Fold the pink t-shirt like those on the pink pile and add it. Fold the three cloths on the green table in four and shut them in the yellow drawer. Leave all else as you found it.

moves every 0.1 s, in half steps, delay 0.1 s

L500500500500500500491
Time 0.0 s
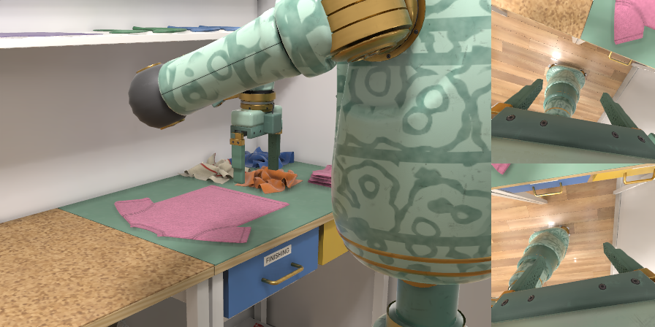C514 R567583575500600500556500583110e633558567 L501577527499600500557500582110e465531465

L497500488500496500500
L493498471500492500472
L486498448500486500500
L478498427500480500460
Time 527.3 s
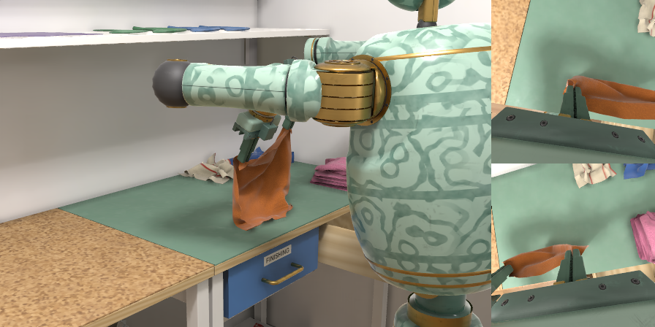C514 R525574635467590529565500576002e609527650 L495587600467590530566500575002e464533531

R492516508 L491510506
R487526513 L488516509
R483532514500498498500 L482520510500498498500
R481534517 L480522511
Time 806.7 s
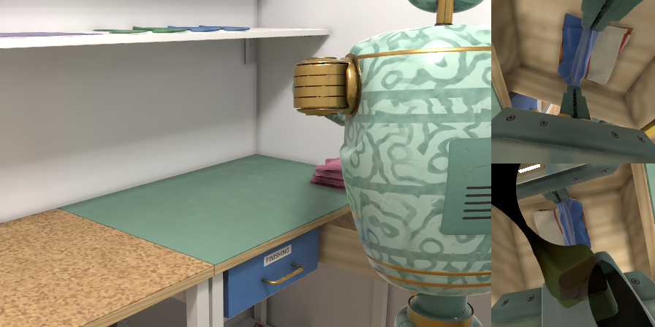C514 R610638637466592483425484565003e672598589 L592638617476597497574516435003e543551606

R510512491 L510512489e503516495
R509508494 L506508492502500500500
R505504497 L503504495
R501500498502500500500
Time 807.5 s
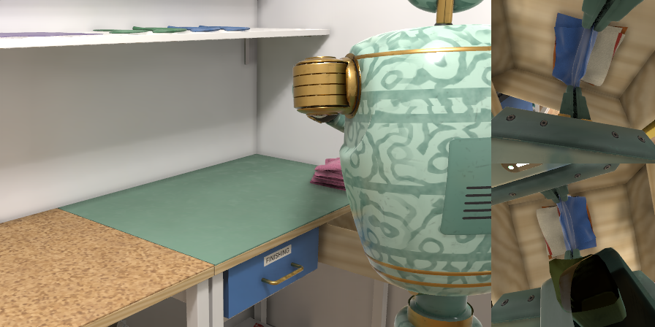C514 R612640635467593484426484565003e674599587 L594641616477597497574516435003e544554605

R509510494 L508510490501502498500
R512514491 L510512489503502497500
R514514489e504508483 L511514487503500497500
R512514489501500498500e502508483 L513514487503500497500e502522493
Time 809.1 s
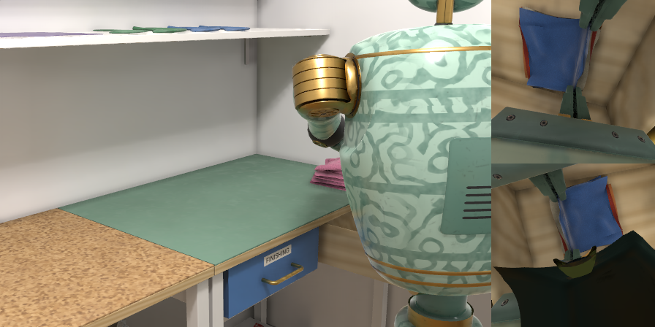C514 R621652628469594485425486565003e678603576 L604652608486599505574514435003e546568600

hold
hold
R500498500 L498500499500500500500
hold
R500500500 L500502498500500498500
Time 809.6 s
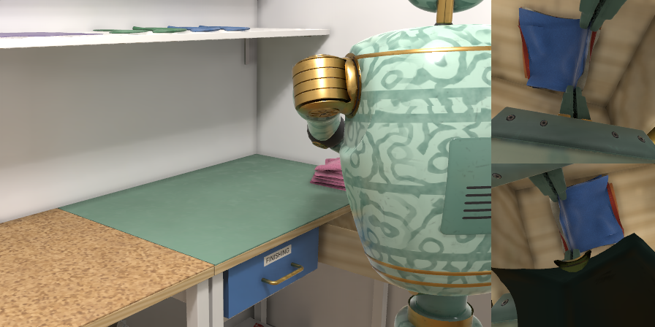C514 R621652628470594485425486565003e678603576 L603652608486599505575514435003e546568600

R502502500500502498500 L501502498501500496500
R501504498499502496500 L501504498501500496500
R501504498499500496500 L502506500501500496500
R501504498 L502504500501500496500
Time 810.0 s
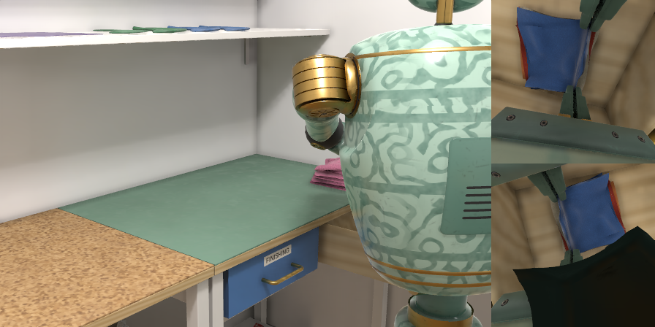C514 R621653627472595484425488565003e678603576 L604654607489599506575512435003e544569599

R501502498498500499510 L502502500501500496510
R501502498498500499506 L500500498500500498506
R500500498 L500500500
hold
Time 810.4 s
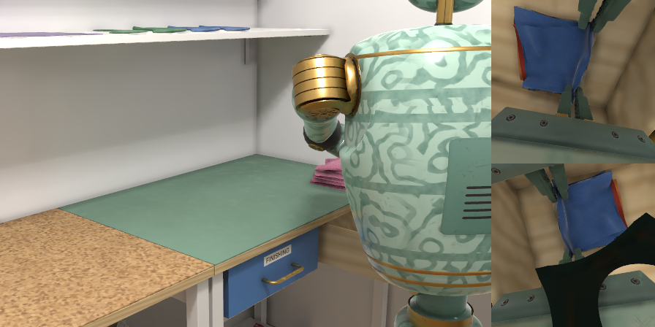C514 R621654627472595483425490565008e678603577 L604654607491599506575510435008e543569599

hold
hold
R500500500500500500508 L500500498500500500508
R503500497500500498500 L501500498500500498500
R503500495 L503500495
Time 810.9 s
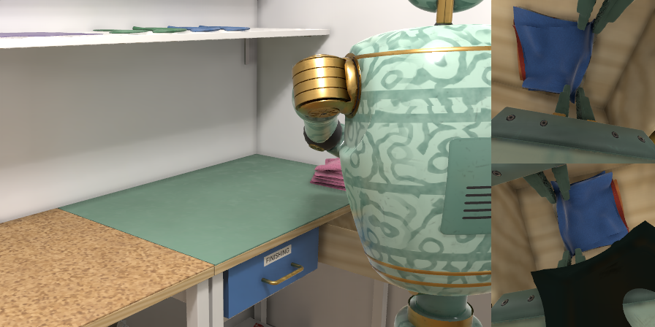C514 R621654627473595483425490565016e678603577 L604654607491599505575510435016e543569599

R501500498498500499500 L503500497500500498500
hold
hold
hold
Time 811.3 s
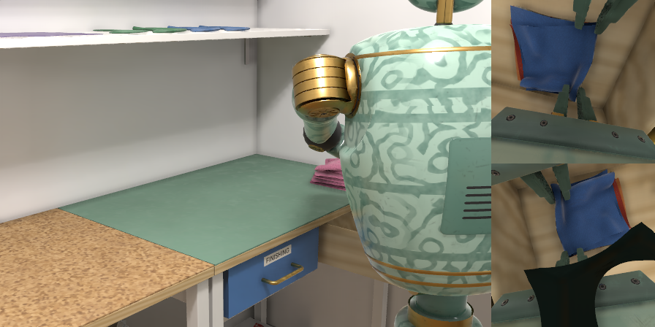C514 R622654627474595482425491565016e678603577 L605654607492600505575509435016e543570599

R501498498500500498500 L501498498498500499500
R503500495497500497500 L503500495497500497500
R507500494497500495500 L505500495496500493500
R508500492494500493500 L507500494494500491500
R506500492494500491500 L508498492494500491500
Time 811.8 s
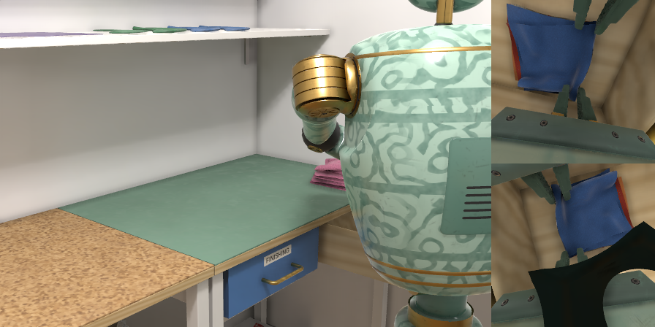C514 R623654626476595480425495565016e678602578 L606654606496600502576505435016e542571599

R508500492494500491500 L506500492494500491500
R508498492492500492500 L507500494493500489500
R509498494492500492500 L509498494493500489500
R506500492492500492500 L508498492492500492500
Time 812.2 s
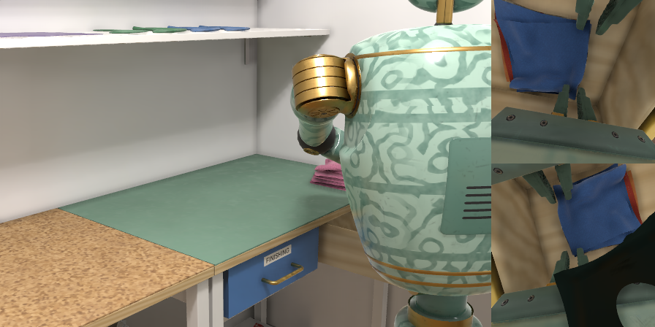C514 R624654624482595475425503566016e678601580 L607654605502600498576497435016e539572599

R506500492494500491500 L506500492492500494500
R507498494494500493500 L507500494494500493500
R505498497495500495500 L505500495497500495500
R501500498
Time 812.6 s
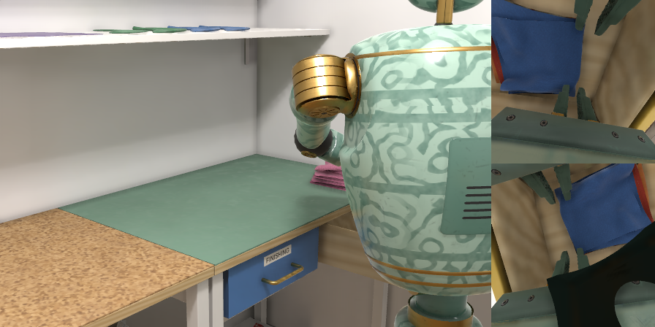C514 R626654623487595471425510565016e678600582 L609654604508599493575489435016e538573598

hold
L500498500
hold
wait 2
R498488500502500500500 L498490500
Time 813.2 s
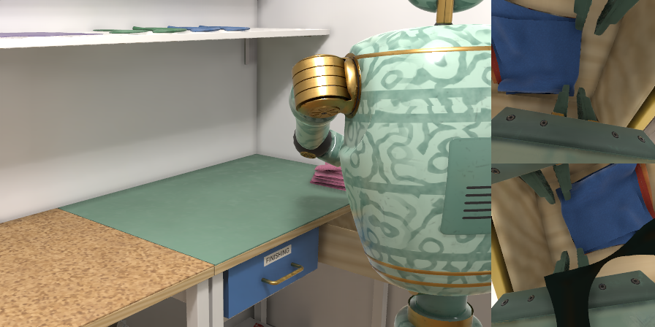C514 R626654623488594469425512565016e677600583 L609654603509599492575488435016e537573598

R499478502502500500504 L498480500500500500504
R497468503504500501500 L497470503500500502500
R495460505504500501505e508492508 L495460503500500502506
R496456507504500499500 L493456504502500501500
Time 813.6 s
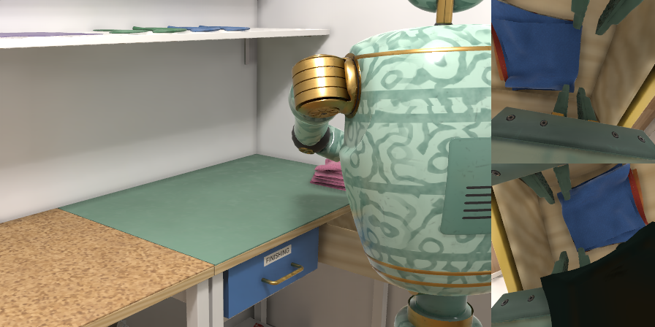C514 R625648623488595472425510565023e679598584 L608648604508599492575489435016e536570600

R496456507504500499500 L493456504502500501509
R494456508504500499500 L493458504
R494458510504500499504 L491458504500500502500
R494458510504498499500 L488458503
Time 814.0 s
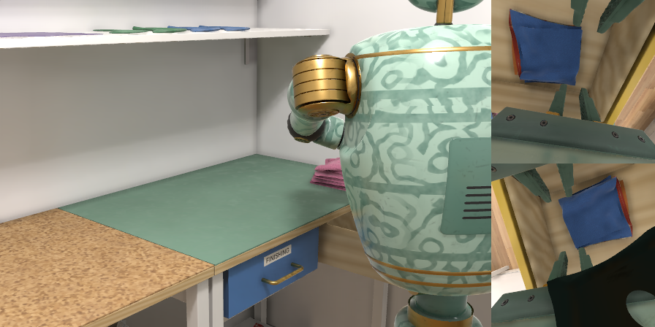C514 R624639625489596475425509566027e682595589 L606639605507600494575490435025e533563603

R494456510504498499500 L486458503500500502504
R493456512504500499500 L487458505
R493460512504500499503 L487458505500500502500
R494468508e500488516 L488466503
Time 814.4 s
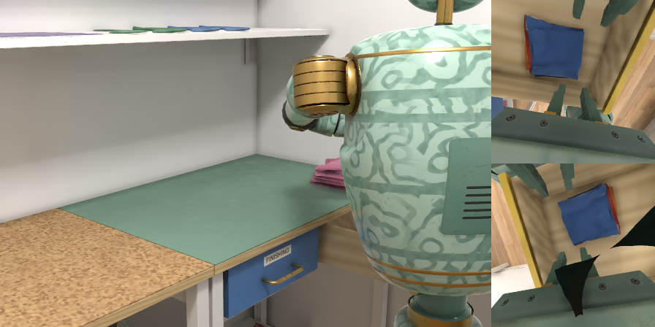C514 R623629628490597478425507566030e683589595 L604629606506600494575492435029e530557605

R497476505502500500500 L492476502500502502500
R497486503 L496488501
L500496500
R500500500
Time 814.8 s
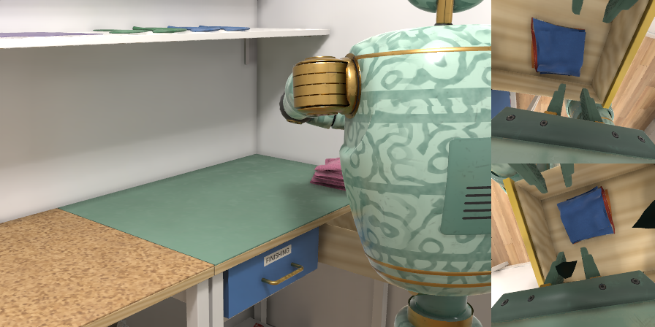C514 R622626629490597479425507566030e683588596 L602626606505600495575492434029e529554606

hold
B499500500
B490500500
B475500500
B462500500
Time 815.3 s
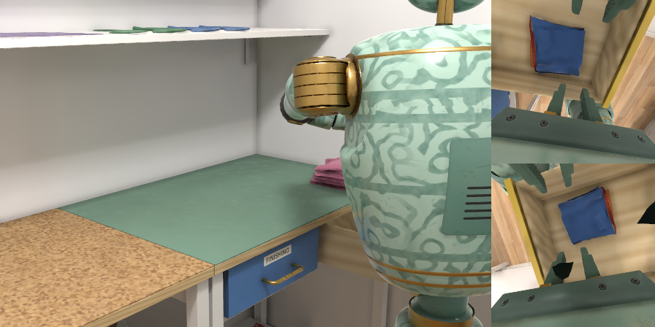C514 R623627625490597478425507566030e684588592 L603627602505600494575492434029e530554601

B458500499
B464500499
B478500500
hold
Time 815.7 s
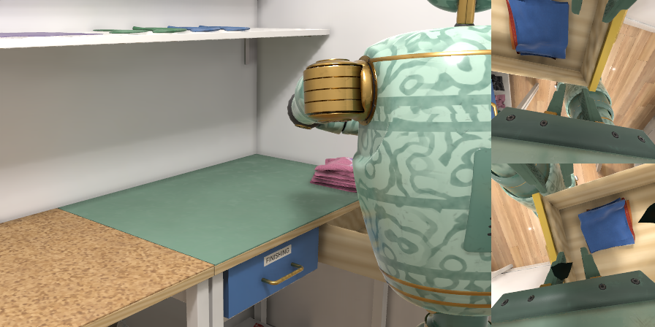C514 R626626608490597479425506566030e686588577 L606626586505600495575493434029e533554586

hold
hold
hold
hold
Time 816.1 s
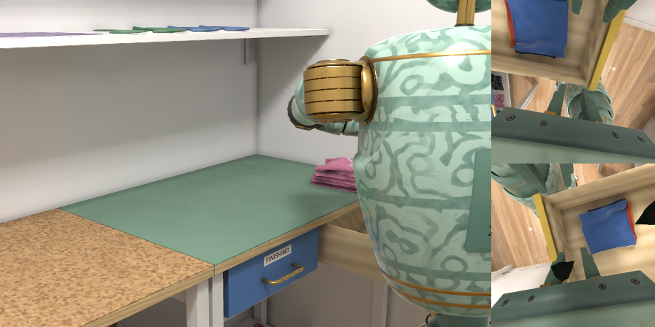C514 R625626609490597479425507566030e686588577 L606626587505600495575492434029e533554587

R505500497505500503500 L496496501502498500503
R513500493510502506500 L491492506502496500504
R522500489515502511500 L485484508504494501500
R527500485520502514503 L481480509506494501500
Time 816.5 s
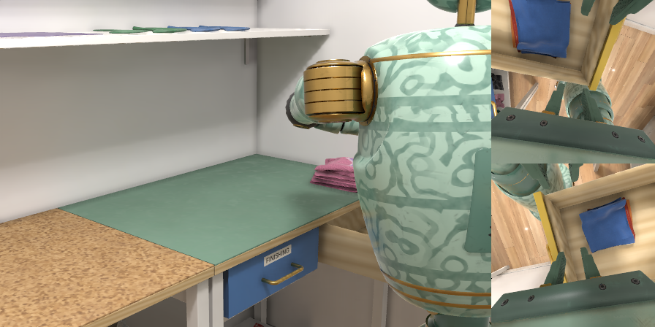C514 R628626608486598486425499566030e690591571 L604625588505600497576494436033e531552587

R529502485520502516500 L478478511506492501500
R527502485520502516500 L475478514506492501504
R528502487522502513500e524522420 L473480515506492501500
R527502485522502513500e519522417 L470480513506492501500
